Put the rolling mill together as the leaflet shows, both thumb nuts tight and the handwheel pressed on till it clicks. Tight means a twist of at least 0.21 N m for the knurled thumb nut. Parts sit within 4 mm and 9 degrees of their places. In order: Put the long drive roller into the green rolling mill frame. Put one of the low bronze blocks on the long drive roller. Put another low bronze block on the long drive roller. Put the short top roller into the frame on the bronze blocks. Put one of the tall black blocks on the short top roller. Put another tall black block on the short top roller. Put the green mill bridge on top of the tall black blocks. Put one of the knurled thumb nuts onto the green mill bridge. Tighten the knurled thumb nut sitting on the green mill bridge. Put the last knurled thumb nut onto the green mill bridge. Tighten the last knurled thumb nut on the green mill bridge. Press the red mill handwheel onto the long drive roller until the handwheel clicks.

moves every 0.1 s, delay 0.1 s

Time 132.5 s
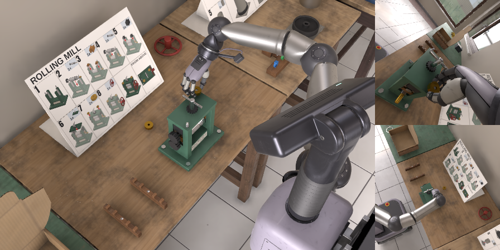C553 R507761478501600500421501439022t512523604i519557606m503558605r490554602e584708457

R499499498500563501500t504527489i498480493m501489496
R498499498500560501500t503523491i499482494m500489497
R497499498500557501500t502520493i500484495m500492498e497448477
R497499498500554500500t502516495i499487496m500494498
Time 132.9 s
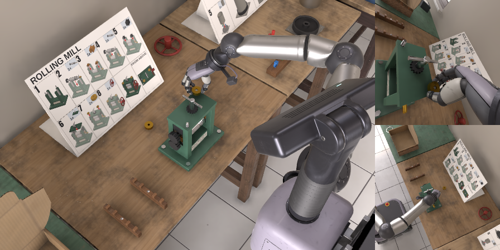C553 R507761478501600500401501510022t513523604i518558605m503557605r490551602e597703453

R498499499500553500500t502513496i499490497m501495498
R499499500501552500500t502510498i499492498m501496499
R500499500501553500500t502510498
R500499500501555500500t502512497
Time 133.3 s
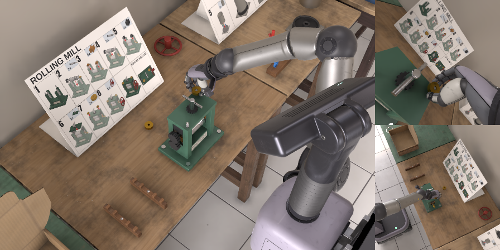C553 R506761478500600500427501568023t512521604i518557605m503557605r490551602e582676438

R499499500501558500500t502512497i499491498
R500499501501562500500e441503466
R500499501501565500500t502509498i499492498
R500499500501567500500t501511498
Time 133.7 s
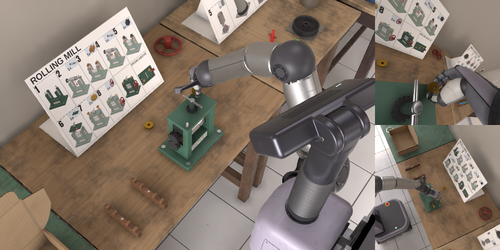C553 R506761478500600500501500600023t513521604i518557605m503557605r490551602e550669416

R500499500500567500500t501513497i500492498e460524501
R499499499500566500500t501515496
R500499500500566500500t501514496e470534518
R500499500500566500500t502513497i499493498
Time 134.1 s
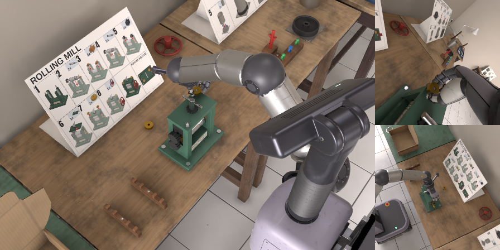C553 R506761479500600500567500574023t512521604i518556605m504557605r490551602e540676416

R501500500500567500500t503512497
R501500500500567500500t503511497
R501499499500563500500
R501499499500556500500
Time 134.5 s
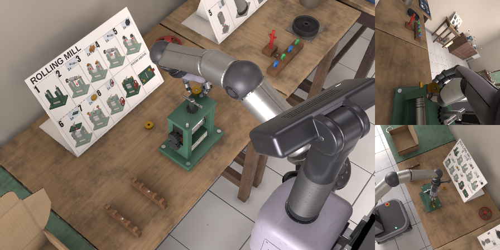C553 R506761479500600501600500492023t512521604i518557606m503557605r490551602e530694427

R501499500500541500500t503514496i499490497m500495498
R501499500500523500500t503516496i499489497m500494498
Ri499488497
Rt503517495m501493498
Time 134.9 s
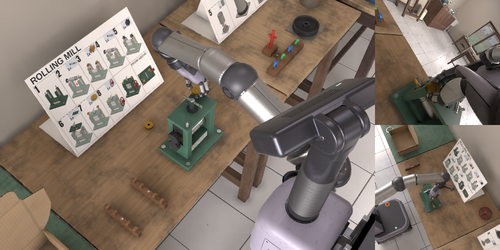C553 R507761479501600500590500457023t512522604i518557605m503557605r490551602e531700432

hold
Rt502515496m501494498
Rt501508499i500494499m500497499
R500499499500498500500t500501500i500501500m499500500
R500499499500492500500t500499500i500502500m500501500r500502500e502495499
R500499499500484500500t500498500i500503500m500503500r500503500
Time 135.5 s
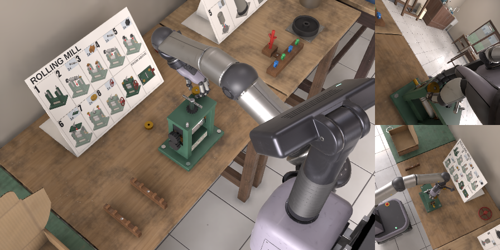C553 R507761479500600500591500457025t512521605i518558606m503558605r490551602e531700433

R500499499500470500500t500496500i500503500m500504500r500505500
R499499499500454500500t500495500i500504500m500504500r500509500
R499499498500441500500t500497500m500502500r500509500
R499498497500435500500e510457468
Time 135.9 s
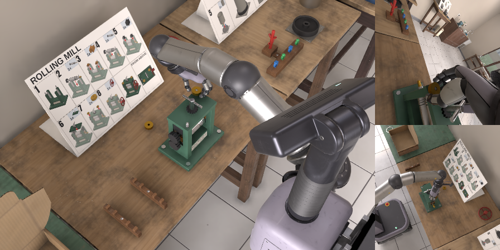C553 R506761479500600500600500497033t512517605i518562606m503563606r490558602e531695428

R500498497500433500500i500500499
R500498497500433500500
R500499497500433500500e529464480
R499499497500433500500
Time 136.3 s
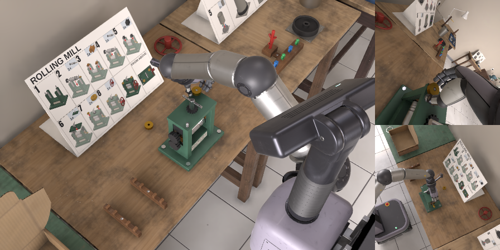C553 R506761479500600500570500572034t512516605i518563605m503563605r490563602e536680418

R500499497500433500500e539473496
R500499497500433500500
R500500497500434500500
R500500497499435500500
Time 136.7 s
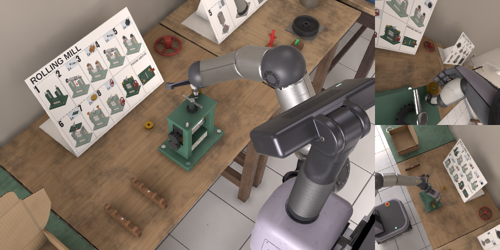C553 R506761478501600500483500599034t512516605i518563605m503563605r490563602e553668416

R500500498499439501500e576508550
R501499499500444501500
R501499500500449501500
R500499500500451500500
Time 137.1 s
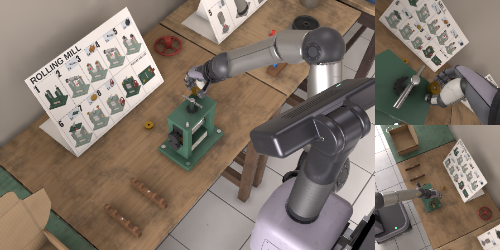C553 R506761478501600500428501569034t512516605i518563605m503563605r490563602e573671430

R500500499500450500500e564582551
R501500500500448500500
R503500501500445500500
R503499501500442501500
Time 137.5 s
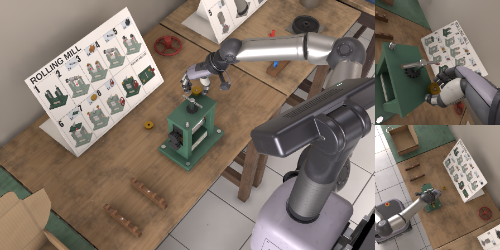C553 R507761478501600500401501514034t512516605i518563605m503563605r490563602e596696450

R502499500500438501500
R500499500499435501500
R499499499499438501500
R498499499499445501500
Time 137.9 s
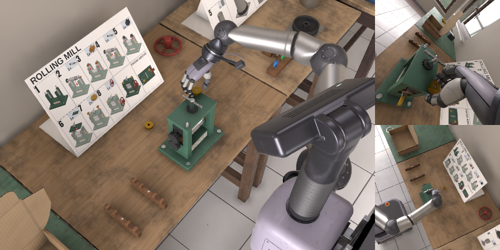C553 R508761479501600500418501442034t512516605i518563605m503563605r490563602e589707456

R499499499500463501500
R500499498500481500500
hold
hold
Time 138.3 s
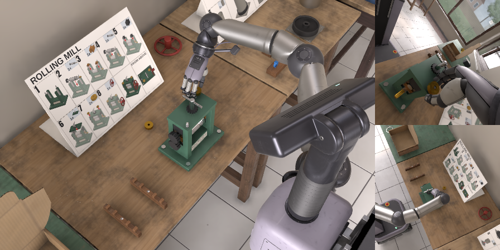C553 R507761478500600499449499414034t512516605i518563605m503563605r490563602e575709457

R500499499
hold
Rt500503500i500498501m501497500r500497500
R500499499501501500500t500506500i500496501m501494500r500495500
R500499499501503500500i500495500r500495500
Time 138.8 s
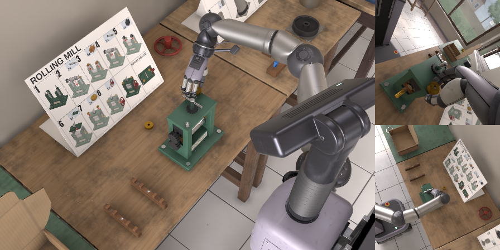C553 R507761478500600500450500414032t512517605i518562606m503561606r490561602e575709457

R500499498501510500500t500502500i500497500m500499500r500496500
R500499499500519500500t501512497i500492498m500497498r500496500
R500499499500534500500t503525491i499486496m500493497
R500499498501550500500t504531487i499483494m500490496e546497495
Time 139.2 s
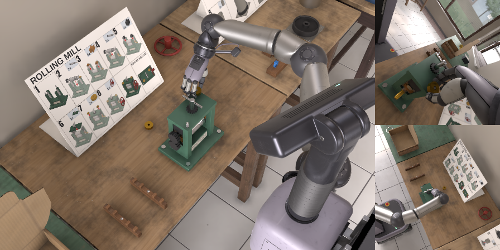C553 R507761478501600500441501420025t512521604i518559606m504559605r490556602e578708457

R500498498501560501500t503521493i499487496m500493498
R499498497500563501500t503520493i499486496
R498498498500560502500t504523491i499484495m500492497
R497499497500557501500m500491497
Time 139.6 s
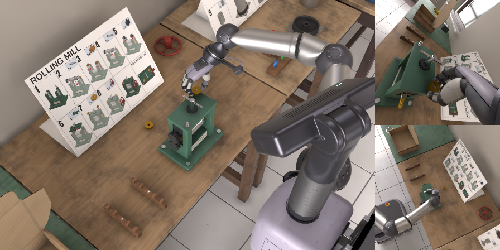C553 R507761478501600501401501483022t512524604i518559605m503559605r490555602e596704453

R497499498500554501500t503524491i500482495m500490497r500497500
R497498498500553501500i500483495
R498498499500552501500t503523492i500485496m501492498e437420449
R498498500500552500500t504522492i499487496
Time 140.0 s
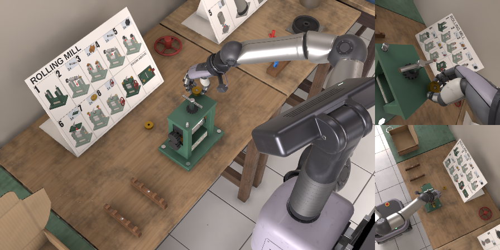C553 R507761478501600500409500540022t511523604i518558605m503557605r490553602e593689446

R498498500500554500500t505519494i499488497m501493498e409449434
R498499500501556500500t504515496i499490498m500494498
R498498501501560500500t504514496i499491498
R498499501501564500500t503513497
